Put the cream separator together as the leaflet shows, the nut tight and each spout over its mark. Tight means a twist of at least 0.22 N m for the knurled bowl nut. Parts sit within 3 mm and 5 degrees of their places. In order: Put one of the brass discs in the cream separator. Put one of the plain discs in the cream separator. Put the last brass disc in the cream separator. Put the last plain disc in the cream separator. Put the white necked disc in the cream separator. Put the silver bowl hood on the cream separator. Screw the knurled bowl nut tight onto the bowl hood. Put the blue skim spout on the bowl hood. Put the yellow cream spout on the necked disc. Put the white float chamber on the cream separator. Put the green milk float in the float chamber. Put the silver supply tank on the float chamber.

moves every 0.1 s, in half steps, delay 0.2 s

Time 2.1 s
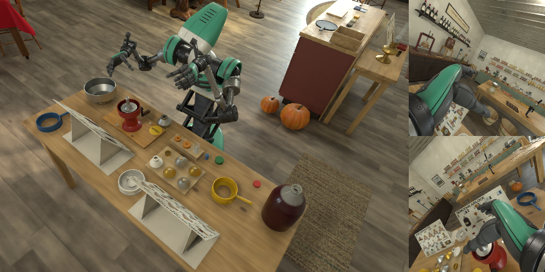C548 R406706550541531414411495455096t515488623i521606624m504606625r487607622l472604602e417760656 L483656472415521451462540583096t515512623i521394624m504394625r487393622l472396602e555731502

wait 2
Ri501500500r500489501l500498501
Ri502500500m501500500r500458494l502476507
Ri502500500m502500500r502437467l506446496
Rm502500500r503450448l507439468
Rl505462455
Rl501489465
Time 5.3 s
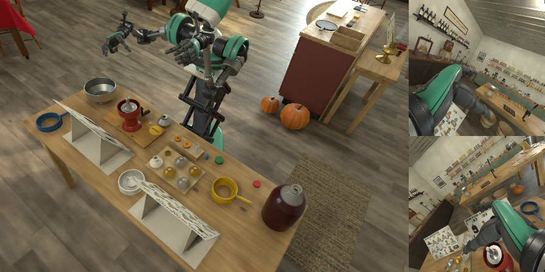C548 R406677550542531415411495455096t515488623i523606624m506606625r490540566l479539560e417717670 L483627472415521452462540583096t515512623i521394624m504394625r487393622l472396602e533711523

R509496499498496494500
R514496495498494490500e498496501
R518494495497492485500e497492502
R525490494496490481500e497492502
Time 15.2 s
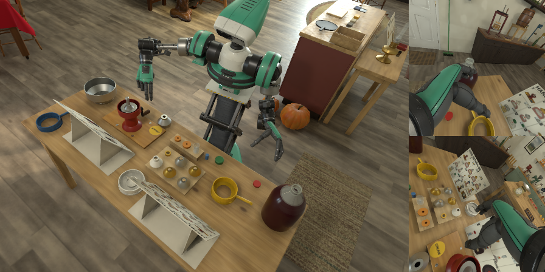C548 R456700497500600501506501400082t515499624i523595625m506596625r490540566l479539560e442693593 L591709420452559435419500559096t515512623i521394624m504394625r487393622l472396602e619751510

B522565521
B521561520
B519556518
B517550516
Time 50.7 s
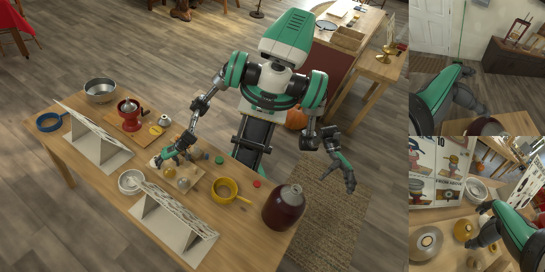C548 R480774442500600500402500481083t515498625i523596625m506595625r490540566l479539560e517745530 L655709384461559429412500548096t515512623i521394624m504394625r487393622l472396602e670751476

R504546499
R500538500
R500522500
hold
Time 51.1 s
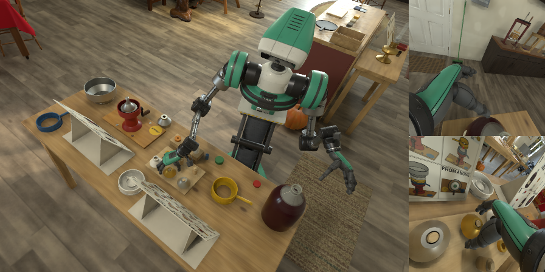C548 R481785441498600501402498481083t515498625i523596625m506595625r490540566l479539560e519747531 L655709384461559429412500548096t515512623i521394624m504394625r487393622l472396602e670751476

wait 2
R500500500
hold
R501500502
Rt500501500i500497500m500498500
Rt500507500i500492500m500492500
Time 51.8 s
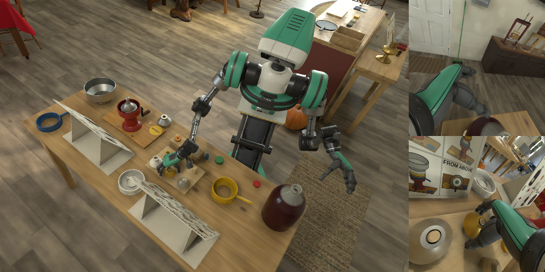C548 R481788441498600500402498481083t515498625i523596625m506595625r490540566l479539560e520747531 L655709384461559429412500548096t515512623i521394624m504394625r487393622l472396602e670751476

Rt500510500i500488500m500488500
Rt500510500i500488500m500488500
Rt500509500i500495500m500495500
Rt500498500i501500500
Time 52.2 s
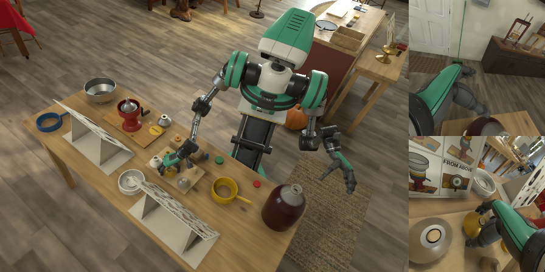C548 R481788441498600500402498481069t515504625i523588625m506588626r490540566l479539560e520747531 L655709384461559429412500548096t515512623i521394624m504394625r487393622l472396602e670751476

Rt500499500i500499500r500500499l500500499
Rr500500498l500500498
Rt500503500i500498500m500498500r500500497l500500497
Ri500498500
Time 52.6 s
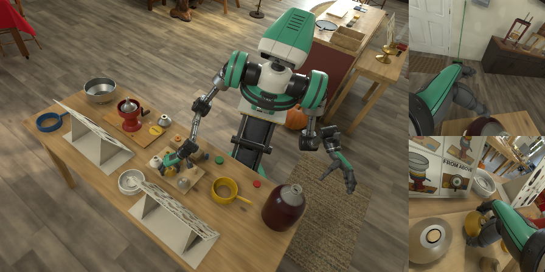C548 R481788441498600500402498481063t515506625i524585625m506583626r490540566l479540559e520747531 L655709384461559429412500548096t515512623i521394624m504394625r487393622l472396602e670751476

Rr500501498
Ri500497500l500500499
hold
R502498499m500499499
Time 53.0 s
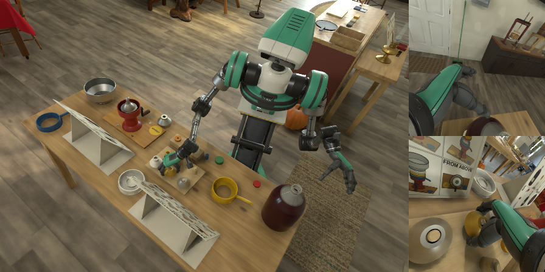C548 R481788441498600500402498481061t515507625i524584625m506581626r490541562l479540556e520747531 L655709384461559429412500548096t515512623i521394624m504394625r487393622l472396602e670751476

R502492499t501503500
R500484500i499498500
R498470501
R500456500
R500444500
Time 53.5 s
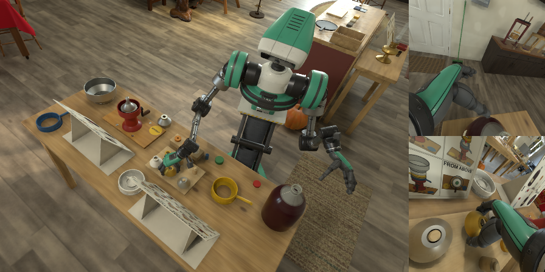C548 R482787441498600500402498481060t515507625i524583625m506580625r490541562l479540556e520747531 L655709384461559429412500548096t515512623i521394624m504394625r487393622l472396602e670751476

R498440504
R484436519
R466432536500502500500
R449430553502504499500
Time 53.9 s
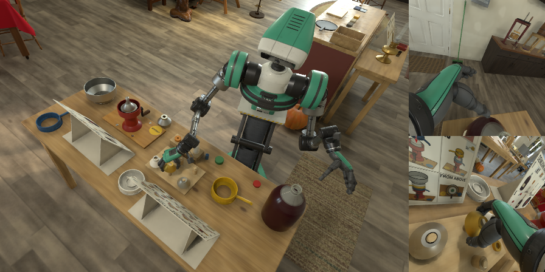C548 R481777441498600500402498481060t515507625i523584625m506580625r490541562l479540556e518746530 L655709384461559429412500548096t515512623i521394624m504394625r487393622l472396602e670751476

R439430562502506499500e464478535
R437430566e463474538
R437430566500504500500e468476537
R437430566500506500500t499502500i500498500e471476532
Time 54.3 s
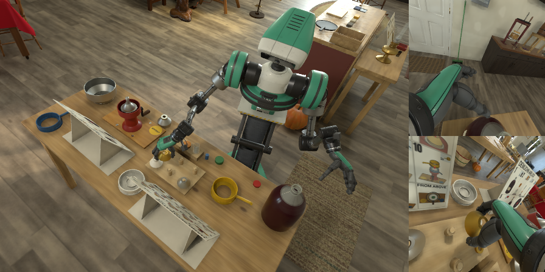C548 R472763451498600500401498483060t515507625i523583625m506580625r490541562l479540556e512742535 L655709384461559429412500548096t515512623i521394624m504394625r487393622l472396602e670751476

R437430566500506500500
R435432567500506500500
R436434569502506499500
R436436572502506499500
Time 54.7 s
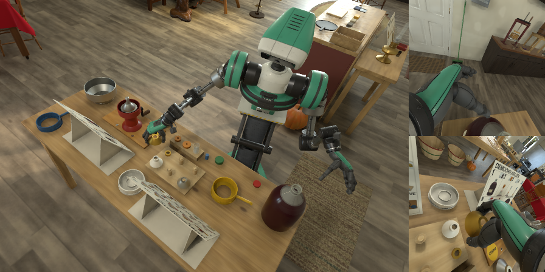C548 R459748465499600500401499487060t515507625i524583625m506580625r490541562l479540556e506738542 L655709384461559429412500548096t515512623i521394624m504394625r487393622l472396602e670751476

R438438575501506502500
R437444578501506502500
R438450582500508500500
R436456586500508500500
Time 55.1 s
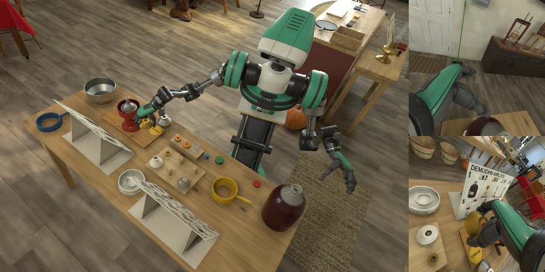C548 R446735479499600500400499491060t514507625i524583625m506580625r490541562l479540556e502733547 L655709384461559429412500548096t515512623i521394624m504394625r487393622l472396602e670751476

R438464590500508500500
R441474593500508500500
R444484598500508500500
R446494601503508500500e503494532
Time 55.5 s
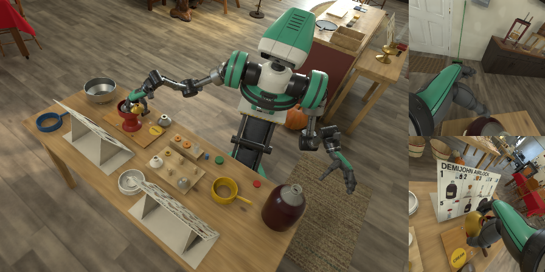C548 R434726497499600500400499496060t514507625i524583625m506580625r490541562l479540556e500729552 L655709384461559429412500548096t515512623i521394624m504394625r487393622l472396602e670751476

R447502603503508500500e505496531
R451510600501510502500e507500527
R455518593500508500500
R466524573500506500500
